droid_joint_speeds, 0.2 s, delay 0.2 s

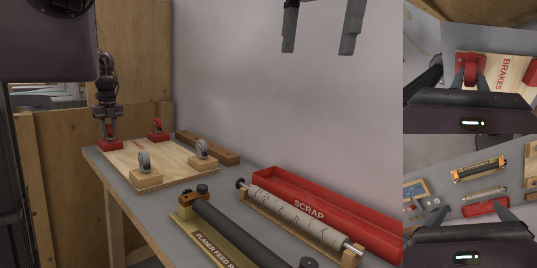R joints -13 136 17 105 -74 43 123, 436 -373 1294, 0 0 -100, 0 100 0, 110. L joints 82 109 -126 126 -51 -21 18, 197 413 938, 0 0 -100, 98 17 0, 28. Torso joints 890. Base. Camera 77 -716 1285, 41 86 -30, 91 -42 3

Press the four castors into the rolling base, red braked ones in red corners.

[-0.03, 0.03, 0.02, -0.03, 0.00, 0.02, 0.00, 0.00, -0.25, -0.15, 0.11, -0.07, 0.17, 0.04, 0.04, 1.00, -0.007, 0.000, 0.000, 0.00]
